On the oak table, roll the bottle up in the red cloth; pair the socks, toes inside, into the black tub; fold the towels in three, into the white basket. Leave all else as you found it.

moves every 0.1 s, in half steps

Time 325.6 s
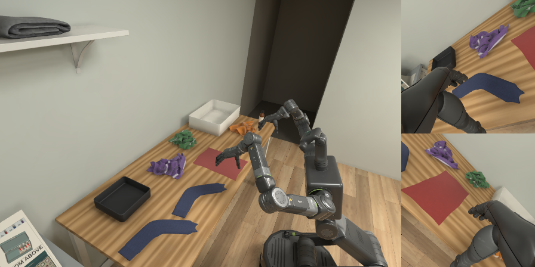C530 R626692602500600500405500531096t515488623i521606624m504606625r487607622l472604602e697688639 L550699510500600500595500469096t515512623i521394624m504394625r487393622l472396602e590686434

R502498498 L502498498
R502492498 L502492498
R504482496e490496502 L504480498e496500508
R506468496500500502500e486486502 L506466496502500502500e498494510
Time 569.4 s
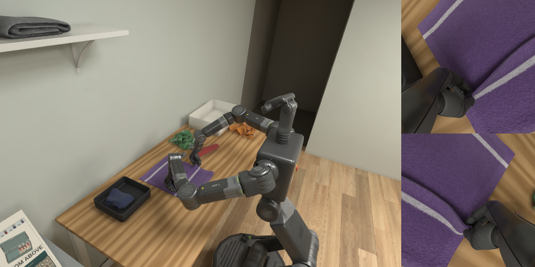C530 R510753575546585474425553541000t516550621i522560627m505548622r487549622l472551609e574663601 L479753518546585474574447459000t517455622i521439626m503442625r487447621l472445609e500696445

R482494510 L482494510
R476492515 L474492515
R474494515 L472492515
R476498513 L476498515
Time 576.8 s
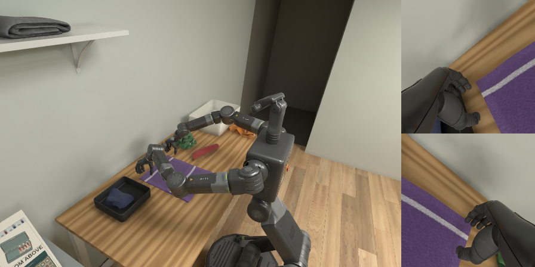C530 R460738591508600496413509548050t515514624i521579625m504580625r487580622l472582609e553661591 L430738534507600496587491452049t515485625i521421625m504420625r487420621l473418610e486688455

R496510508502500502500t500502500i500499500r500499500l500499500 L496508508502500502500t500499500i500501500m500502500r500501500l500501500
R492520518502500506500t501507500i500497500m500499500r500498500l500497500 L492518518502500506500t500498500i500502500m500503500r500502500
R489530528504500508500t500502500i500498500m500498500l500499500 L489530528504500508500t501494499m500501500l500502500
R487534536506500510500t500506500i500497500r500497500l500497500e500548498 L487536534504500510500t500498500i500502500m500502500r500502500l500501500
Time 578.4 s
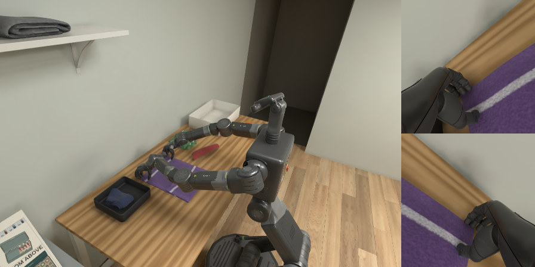C530 R454758602497600502413497548042t515519625i521575626m504575625r487575622l472577609e550681585 L423758546497600501587503452041t515481624i521425625m504425625r487424621l472423609e493695471

L502506498
hold
Li500501500
L502504498
hold
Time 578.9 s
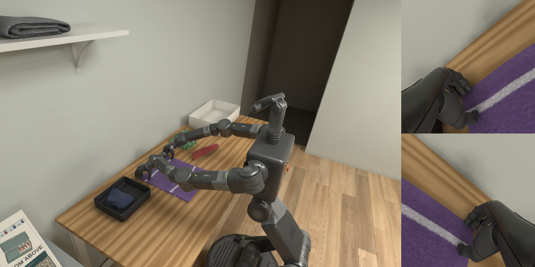C530 R454758602497600502413497548041t515519624i521575626m504575625r487575622l472577609e550681584 L423758546497600501587503451041t514481624i521425625m504425625r487424621l472423609e493695472

Rt500503499i500497499r500496500l500496500 Lt501496500i500502500m500501500r500504500l500504500
Rt501509499i500494499m500498500r500494500l500494500 Lt502484497i500508498m500504499r500506500l500506500
Rt501516497i500491498m500497499 Lt503473493i500514497m500507498
Rt502520496i500490498m500495499 Lt503473492i500514497m500508498r500504500l500503500
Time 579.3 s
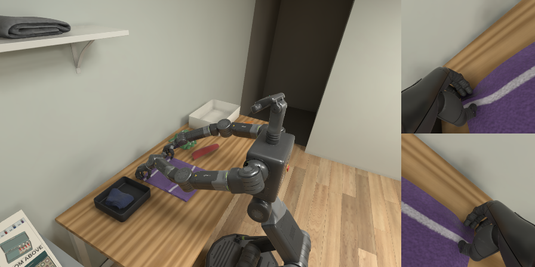C530 R454758602497600501413497548028t515528623i521568624m504573624r487570622l472572609e550681584 L423758546497600501587503452016t516464620i521435623m504430624r487430621l472428609e494695472

Rt503525492i499488497m500493498r500498500l501497500 Li500510498m500507499r500504500l500504500
Rt502514496i500492498m500495499r500497500l501497500 Lt500498500i500504500r500505500l500505500
Rt500502500i500497500m500497500r500496500l500496500 Lt499505503i500501501m500502501r500505500l500505500
Rt499494503i500500501m500499501r500495500l500496500 Lt499507504i500500501r500505500l500505500
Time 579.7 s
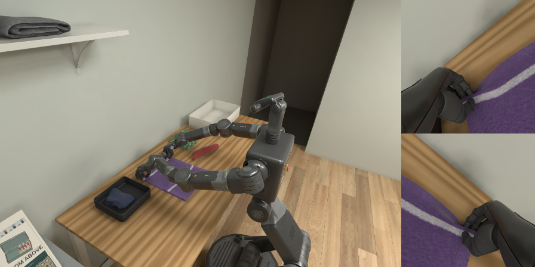C530 R454759602497600502413497548008t517542620i521562623m504568623r487566622l472568610e550682584 L423758546497600502587503452007t517459620i521439624m504435624r487436621l472434610e493696472

Rt499492503i500501501l500496500 Lt499508504i500499501m500501501r500504500l500504500
Rt499493503i500501501m500499501r500497500l500497500 Lr500503500l500503500
Rt499494502i500502501r500499500 Lt499505502i500498501r500501500
Rt499492502i500504501m500501501r500503500l500503500 Lt499508502i500496501m500498501r500497500l500497500
Rt499489502i500506501m500502501r500506500l500506500 Lt499511502i500493501m500496501r500492500l500492500
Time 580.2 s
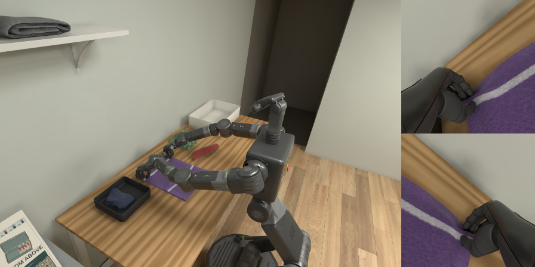C530 R454758602497600502413497548015t516535622i521563624m504567625r487563622l472565610e550681584 L423758546497600502587503452013t516464623i521438625m504435625r487438621l472437610e493696472

Rt499489502i500507501r500507500l500507500 Lt499512502i500493501m500495501r500492500l500491500
Rt500489502i500506501m500503501 Lt499512502i500494501r500494500
Rt500491501m500502500 Lt500510501i500495500m500497500
Rt500491501i500503500 Lt500510501
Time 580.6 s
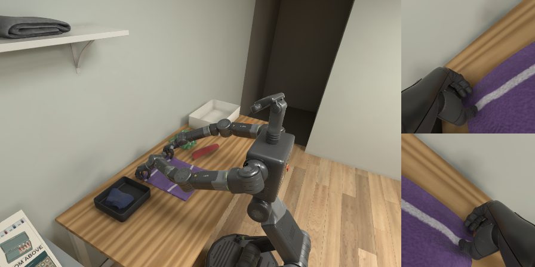C530 R454758602497600502413497548028t515527624i521570625m504570625r487570622l472572610e550681584 L423758546497600502587503451027t515473624i521430626m504430625r487430621l472428610e493695472

Rt500492501
Rt500501500i500498500m500499500r500495500l500495500 Lt500497500i500502500m500501500r500505500l500505500
Rt501513498i500492499m500496499r500494500l500494500 Lt502483497i500509499m500504499
Rt502525493i500486497m500493498 Lt503470490i500516496m501508498
